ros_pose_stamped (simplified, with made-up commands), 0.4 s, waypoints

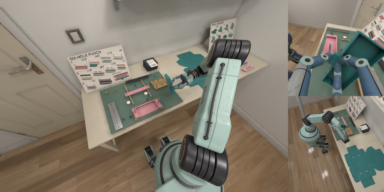R 348 -200 935, 4 94 -33, 93 -16 -33, 11, tips 0 -19 147, 6 9 143, -7 9 143. Base. Head -26 56. Camera 39 179 1469, 51 -25 -83, -44 -90 0
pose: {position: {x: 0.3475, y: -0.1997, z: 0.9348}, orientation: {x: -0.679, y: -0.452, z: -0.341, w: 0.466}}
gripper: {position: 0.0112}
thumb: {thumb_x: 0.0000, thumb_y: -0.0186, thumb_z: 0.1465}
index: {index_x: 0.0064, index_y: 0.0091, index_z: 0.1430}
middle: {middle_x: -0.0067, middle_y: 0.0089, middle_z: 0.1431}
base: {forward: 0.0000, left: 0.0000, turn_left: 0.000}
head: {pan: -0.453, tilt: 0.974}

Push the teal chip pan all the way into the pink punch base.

pose: {position: {x: 0.3477, y: -0.1612, z: 0.9545}, orientation: {x: -0.716, y: -0.536, z: -0.123, w: 0.430}}
gripper: {position: 0.0000}
thumb: {thumb_x: 0.0000, thumb_y: -0.0007, thumb_z: 0.1381}
index: {index_x: -0.0032, index_y: -0.0029, index_z: 0.1350}
middle: {middle_x: 0.0027, middle_y: -0.0024, middle_z: 0.1356}
base: {forward: -0.0001, left: -0.0002, turn_left: 0.000}
